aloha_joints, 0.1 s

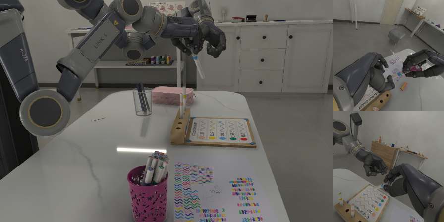R joints 17 32 -54 113 14 -62 43, 491 70 302, 26 54 -80, 88 20 43, 3, tips 16 36 124, 24 54 125, 6 53 125, -10 43 56, -22 42 51. L joints 43 51 -47 78 89 -83 15, 523 121 285, -39 -72 -57, -91 39 13, 14, tips 17 -26 106, 17 -67 108, 7 -43 74, -10 -40 66, -21 -39 60. Torso joints 378. Base. Camera 550 -766 404, -16 93 -33, 99 15 -3
[0.752, 0.887, -0.827, 1.362, 1.553, -1.451, 0.264, 0.14, 0.017, -0.026, 0.106, 0.017, -0.067, 0.108, 0.007, -0.043, 0.074, -0.010, -0.040, 0.066, -0.021, -0.039, 0.060, 0.296, 0.556, -0.951, 1.967, 0.249, -1.085, 0.748, 0.03, 0.016, 0.036, 0.124, 0.024, 0.054, 0.125, 0.006, 0.053, 0.125, -0.010, 0.043, 0.056, -0.022, 0.042, 0.051, 0.378, 0.000, 0.000, 0.000]

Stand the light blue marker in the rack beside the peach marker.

[0.772, 0.912, -0.802, 1.317, 1.577, -1.493, 0.226, 0.14, 0.017, -0.027, 0.106, 0.017, -0.067, 0.108, 0.007, -0.044, 0.073, -0.010, -0.040, 0.066, -0.021, -0.039, 0.060, 0.180, 0.643, -0.964, 1.920, 0.202, -1.252, 0.808, 0.00, 0.015, 0.044, 0.122, 0.023, 0.049, 0.124, 0.006, 0.049, 0.123, -0.010, 0.043, 0.056, -0.022, 0.042, 0.051, 0.378, 0.000, 0.000, 0.000]
